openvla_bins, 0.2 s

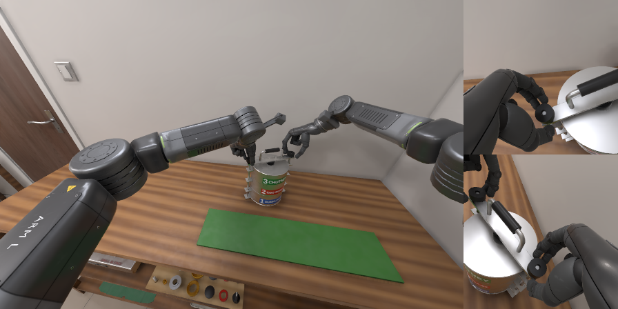R 242 -7 623, -18 90 40, -66 -41 63, 32, tips 15 23 124, 24 70 125, 6 70 126, -10 40 66, -22 39 60. L 68 18 587, 23 77 59, 31 52 -80, 32, tips 15 -24 124, 24 -71 125, 6 -70 125, -10 -40 66, -21 -39 59. Base. Head -1 29. Camera 552, 0 -84 -55

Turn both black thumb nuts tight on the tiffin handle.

127 127 128 130 139 136 65 129 130 129 127 125 128 128 123 128 128 128 128 128 128 128 129 127 129 128 128 128 62 128 125 129 128 132 128 128 132 128 128 128 128 128 128 128 128 128 128 128 128
